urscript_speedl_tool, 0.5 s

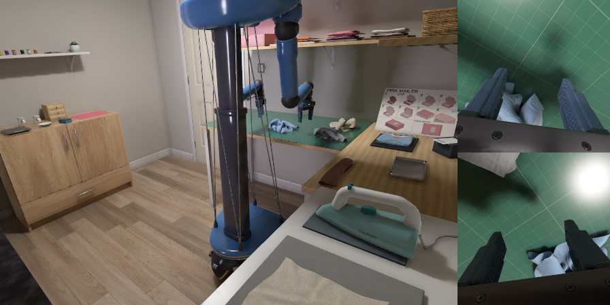R 494 478 1801, 0 100 8, -91 4 -41, 75. L 219 481 2021, 9 100 1, 28 -3 96, 66. Base. Camera 1380, -2 36 93, 100 6 0

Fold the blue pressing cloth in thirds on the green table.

speedl(in_tool([-0.136, -0.045, 0.048, -0.08, 0.11, -0.66]), a=5) # right
rq_move(71) # right
speedl(in_tool([-0.100, 0.050, 0.042, 0.07, 0.11, 0.61]), a=5) # left
rq_move(94) # left
set_base([0.000, 0.000, 0.000])
